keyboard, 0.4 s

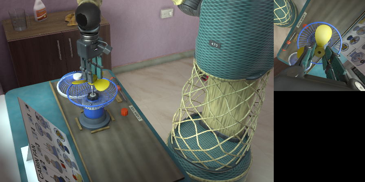R -155 623 946, -1 100 1, -69 0 -73, 31. Camera 864, 1 59 81, 100 -2 0

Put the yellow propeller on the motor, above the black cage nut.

> a2 f16 w2 x30
